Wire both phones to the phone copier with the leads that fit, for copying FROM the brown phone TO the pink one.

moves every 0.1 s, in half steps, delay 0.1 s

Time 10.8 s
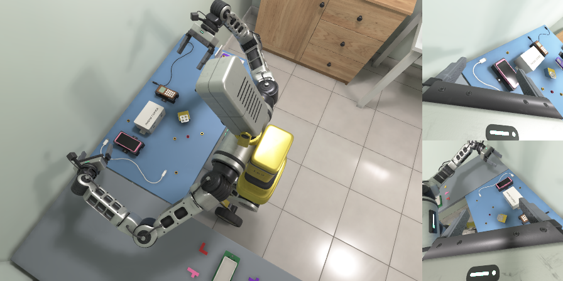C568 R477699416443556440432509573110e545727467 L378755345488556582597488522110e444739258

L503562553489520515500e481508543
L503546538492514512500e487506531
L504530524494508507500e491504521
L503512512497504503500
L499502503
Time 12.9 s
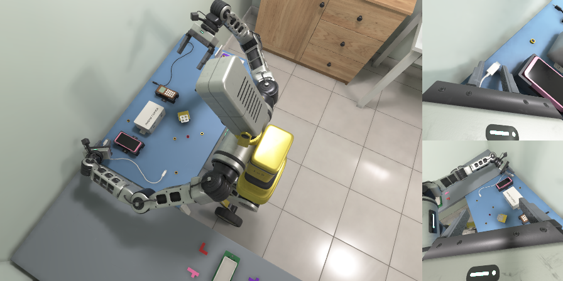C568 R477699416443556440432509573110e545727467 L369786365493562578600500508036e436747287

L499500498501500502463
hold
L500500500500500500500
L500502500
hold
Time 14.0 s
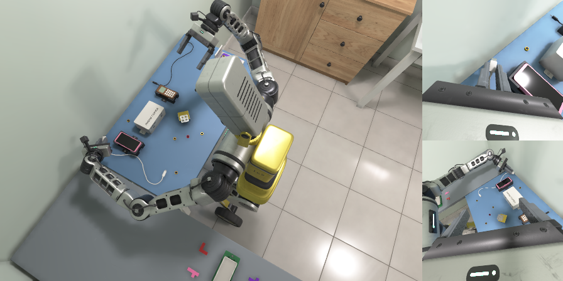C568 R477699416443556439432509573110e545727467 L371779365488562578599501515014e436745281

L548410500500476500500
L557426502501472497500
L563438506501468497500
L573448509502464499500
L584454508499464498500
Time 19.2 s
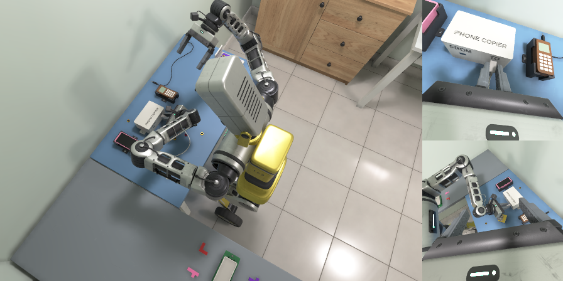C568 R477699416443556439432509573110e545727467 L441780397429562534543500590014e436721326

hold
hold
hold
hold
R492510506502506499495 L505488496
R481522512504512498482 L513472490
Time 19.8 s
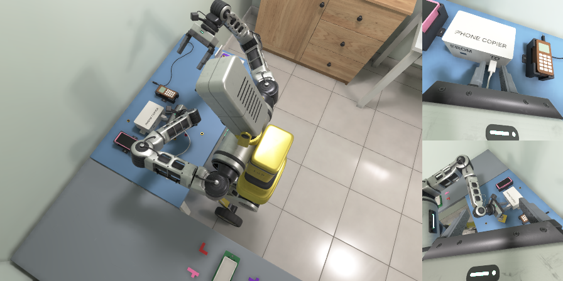C568 R477699416443556440432509573110e545727467 L441779397429562533542500591031e437721326

R467538520505522496500 L520456474
R456552529507530495486 L523450456498502496500
R450558532507534495500 L517464447495504487500
R449560534506536493486 L508484442488506477500
R450562536506536493500 L503496434483508470500e481480417
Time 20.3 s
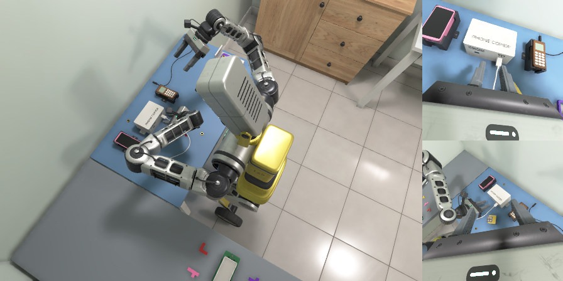C568 R466712423433561459453507588065e548730467 L446769387434568533544500590031e434716320

R451562533506536493487 L500500426483508470500e481482404
R451560533505536491500 L498500423483508470500e488492399
R452560535505536491486 L497502421481508471500e495494400
R452562535505538491500 L497502421481508471500e504494405
R452560535505538491492 L495500422481508471500e510496405
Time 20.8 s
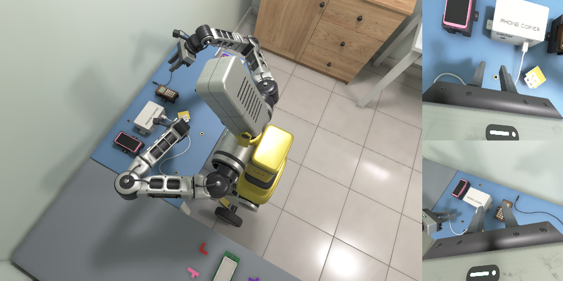C568 R452729433428568486486505599037e545733466 L446769366459588524551501586031e431712294

R454560535505536491500 L494500422481508471500e515498407
R454562535502536490500 L493500421481508471500
R456560534501536491500 L497500421480508474500
R457560531502536490500 L504502420480508474500
R461560531502536490500 L508504425480508474500
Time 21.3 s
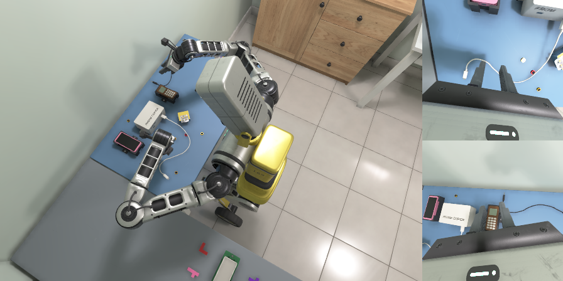C568 R439745442434574512521502598029e535737463 L445769344485598511558500581031e436712270

R462558529501534491500 L507510428481508475500
R463564526499528492500 L502528428487504484500
R462570524498522494500 L497542432
R464580522 L498540449498500501500
R468586518 L500528470
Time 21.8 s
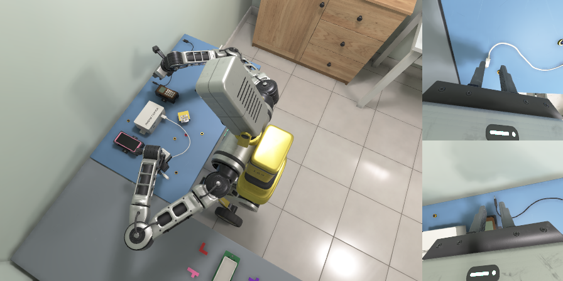C568 R429763449445579528545501589029e524741457 L446776325500600500562500579031e444717254

R478572514 L502514488
R488546507
R494522502 L500502500
hold
hold
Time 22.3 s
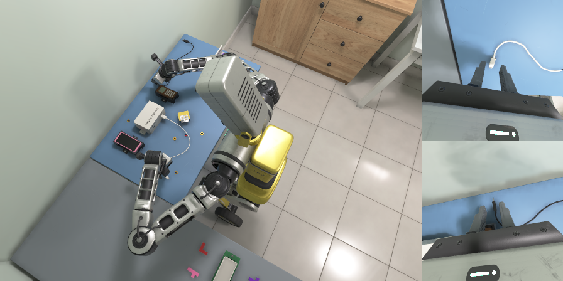C568 R424777452445579528545501589029e523747454 L446779322499600500562500579031e446719250

hold
R495514504 L500514500500504500500
R490530508502502499500 L500530500500506500500
R490538506 L500538500499506498500
R491534504 L501534502
R495526504 L501526502500502500500
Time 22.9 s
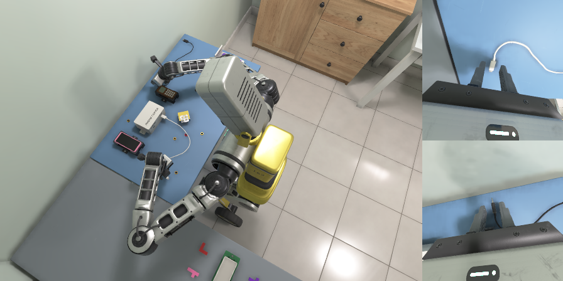C568 R423782453446579529546500589029e522749453 L446784322500600499564500577031e446720251

R498520501 L500518500
L499510498e498496501
R500504500
hold
hold
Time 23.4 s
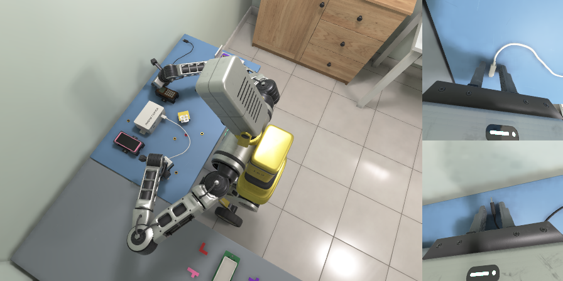C568 R422787453445579529546500589029e522751452 L446788322500600499565500576031e445721252

R500498500500500500471 L500500500500500500468
hold
hold
hold
hold
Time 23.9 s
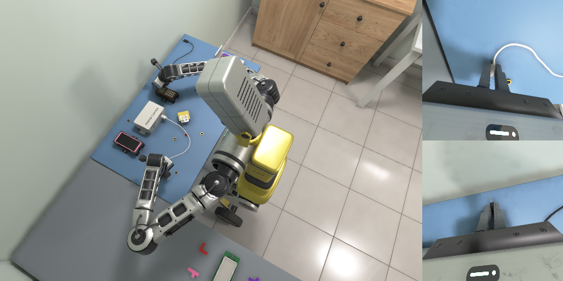C568 R422787453445579529546500589008e522751452 L446788322500600500565500576010e445721251

hold
R500490500 L495486504
R500476500 L488470507500502500500
R500462500 L487462510500512500500
R500454500 L490462508500524500500
R502444499 L495468509500542500500
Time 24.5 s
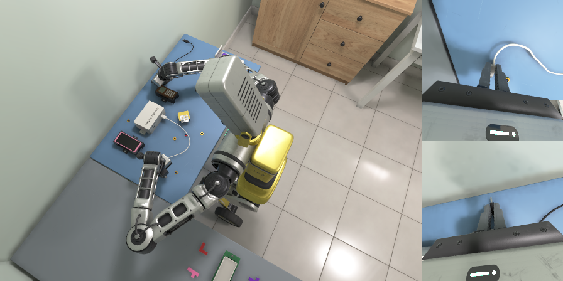C568 R422782453445579529546500589008e522749453 L444783324500600499568500573010e445719252

R507438495 L497474508500558500500
R516436487 L493474509500566500500
R526442480 L487474510500568500500
R537454474 L486472512500566500500e493484514
R544464466 L486472514500566500500
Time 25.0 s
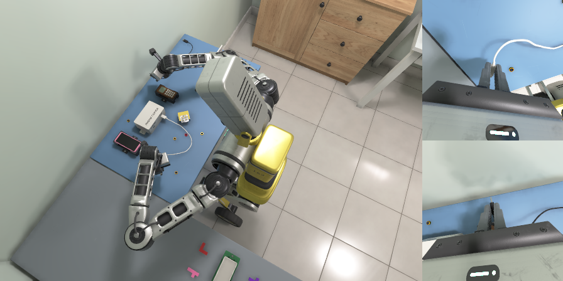C568 R426766451445579529546500589008e522743455 L442775326500600500596500529010e443717254

R551474461 L484474513500566500500
R554482458 L484476513500568500500
R556488457 L485480515500568500500
R556494457 L485484515500566500500
R556500457499502498500 L485488515500566500500
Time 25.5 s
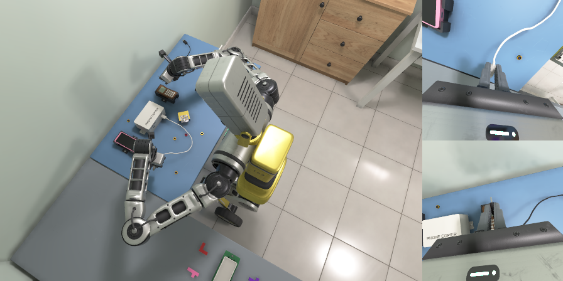C568 R440759440445578529546500589008e528742459 L438768330500600500594500466010e441714258

R558502456 L482492514500566500500e492492518
R558506456 L484496513500566500500
R556510457498500501500 L485498515500568500500
R552514459e515502505 L485504515500568500500
R547520461e512488508 L484508513500566500500
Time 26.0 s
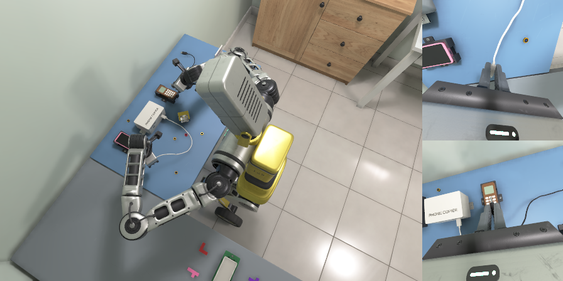C568 R455759429445578529547500588008e532744460 L434766334500600500556500417010e439714262

R537528469e510494504 L484510513500566500500
R528534480 L485512515500568500500
R518540486 L485512515501568502500
R510542492 L486512512501566502500
R501544497 L487512510500566500500
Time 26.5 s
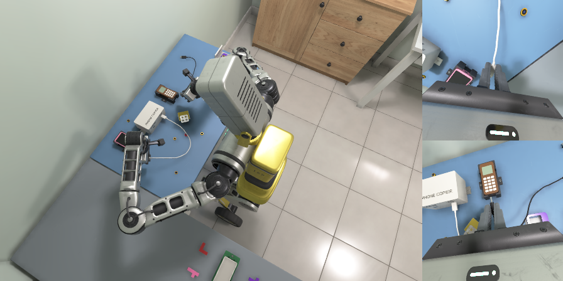C568 R465767421445579529547500588008e536745461 L429769338500600500496500400010e437715266

R494544502 L487514510500562500500e496500510
R492536506 L482526514500540500500
R492528506 L476536516500520500500
R490522506 L476538514
R489518505 L477534512
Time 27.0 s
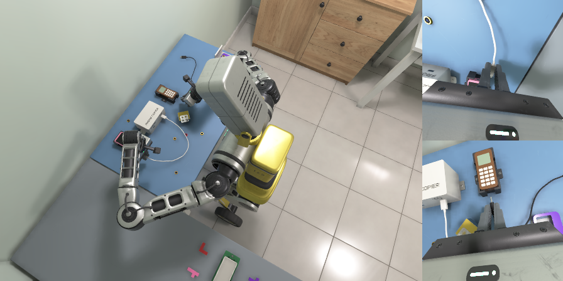C568 R463777422445579529547500588008e539749460 L425775341500600500453500412010e435717270

R487510505 L480522510
R487506505 L482510510
L490502506
R498500501 L497500503
hold
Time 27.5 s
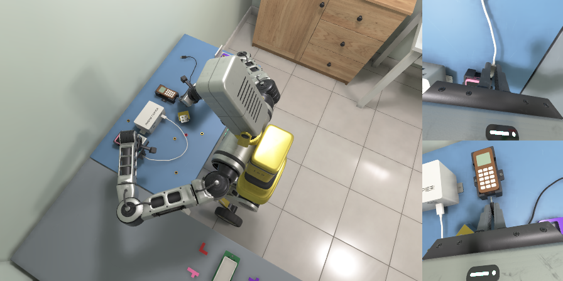C568 R461780423445579529547500588008e539750459 L420780344500600500452500412010e434719273

R500500500500502500500
hold
hold
L503502512
L506506524
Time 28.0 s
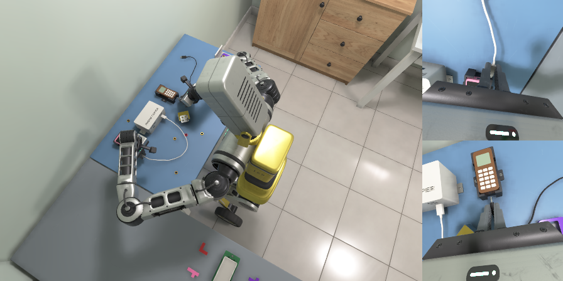C568 R461780423445579529547500588008e539750459 L420780344500600500452500412010e434719273

L507508527
L504506526
L500504520
L494502511
L492500506
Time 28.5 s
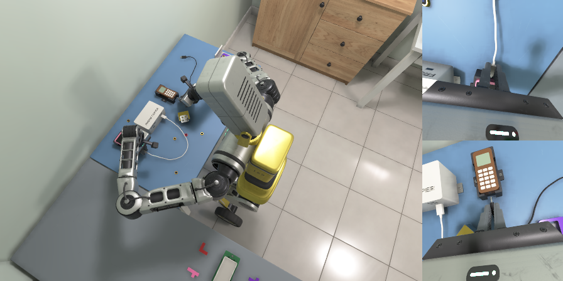C568 R461780423446579529548500588008e539750459 L421782350500600500452500412010e432720279

L493500505
L493500505
L493500503
hold
hold
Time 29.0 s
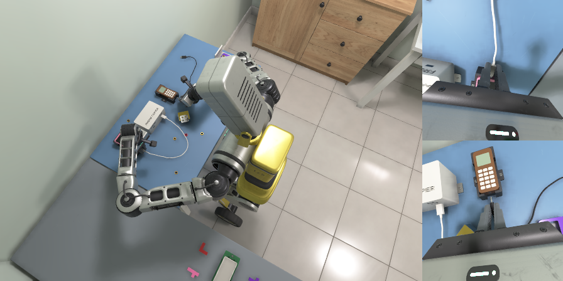C568 R461780423445579529547500588008e539750459 L419782352500600500452500412010e432720281

L491500504
L487500505
L484500509501500502500
L482500510
L482500510502500504500
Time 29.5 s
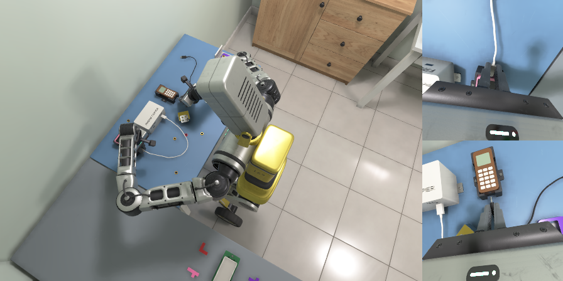C568 R461780423445579529547500588008e539750459 L418782352501600499452500412010e432720282

hold
L491500504
L494502502
L500500500
L502500499
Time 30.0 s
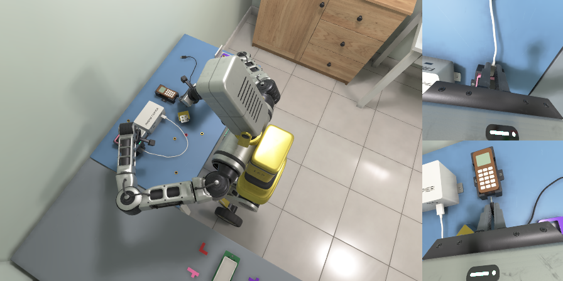C568 R461780423445579529547500588008e539750459 L418782352500600499452499412010e432720283

L504500498
hold
hold
R494500502
R491498504
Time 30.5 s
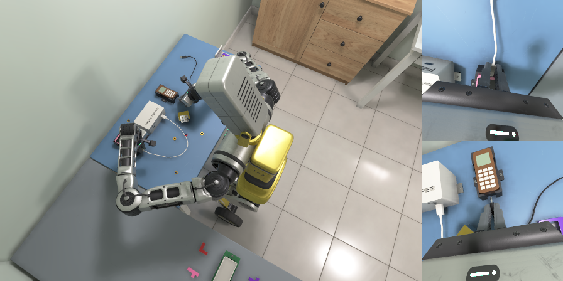C568 R461780423446579529548500588008e539750459 L418782352499600500452500412010e432720282

R491498504
R493500503
R493500503
R493498503
hold
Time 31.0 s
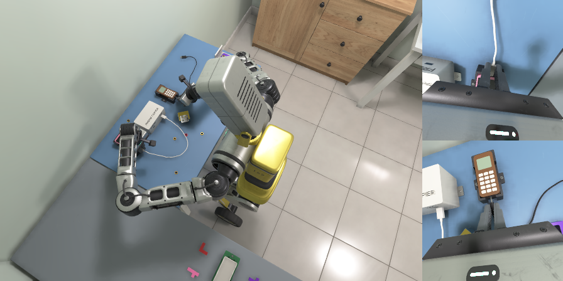C568 R458780424446579529548500588008e538750459 L418782352499600500452500412010e432720282

R498500501
hold
hold
R495500504
R490500506
R486498508502502499500
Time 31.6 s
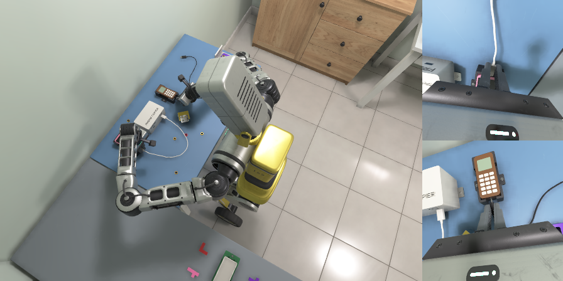C568 R457780425446579529547500588008e537750459 L418782352499600500452500412010e432720282

R484498509
R484498509501500502500
R481498512
hold
hold
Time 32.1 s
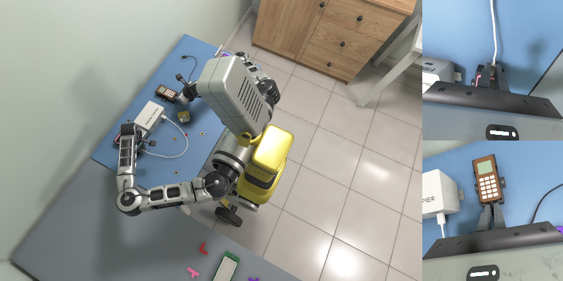C568 R455780426447580529548500588008e536750459 L418782352499600500452500412010e432720282

R493498505
R497498503
R500498500
R504498498
hold
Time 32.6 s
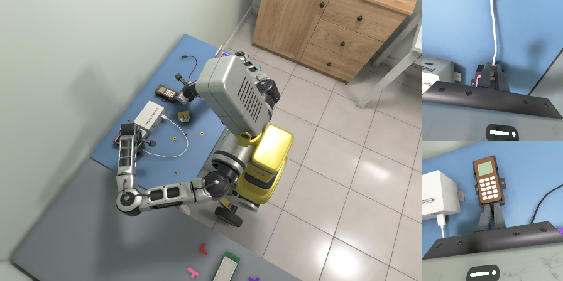C568 R455780426446579529548500588008e536750459 L418782352499600500452500412010e432720282

hold
hold
hold
R502500499500500500517 L501500497500500500517
hold
hold
